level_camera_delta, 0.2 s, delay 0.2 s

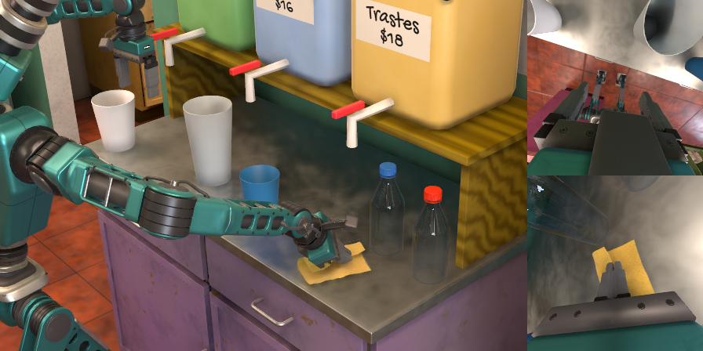R 117 1015 1535, 51 73 46, 13 46 -88, 2. L -331 769 1916, 0 100 0, 72 0 -69, 94. Camera 1841, -2 47 88, 100 5 0

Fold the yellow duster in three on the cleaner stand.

R500500500500500500515
